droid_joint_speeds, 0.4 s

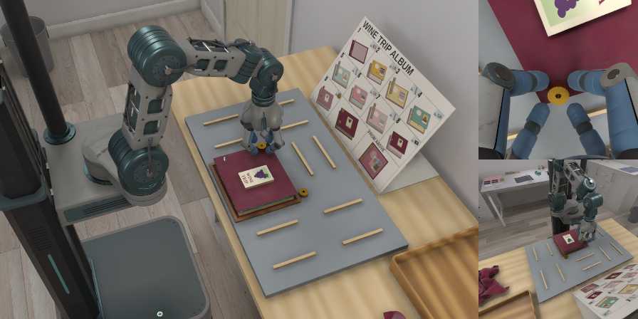R joints 69 -78 10 114 0 56 -105, 455 -98 77, 0 0 -100, -42 91 0, 37, tips 0 -28 157, 28 0 158, 0 28 157, -28 0 158. Torso joints 504. Base. Camera 59 -1006 1111, 23 63 -74, 94 -35 0

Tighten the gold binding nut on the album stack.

[0.00, 0.00, 0.00, 0.00, 0.01, 0.00, -2.04, 0.77, 0.000, 0.000, 0.000, 0.000, 0.000, 0.000, 0.000, 0.000, 0.000, 0.000, 0.000, 0.000, 0.000, 0.000, 0.000, 0.000]
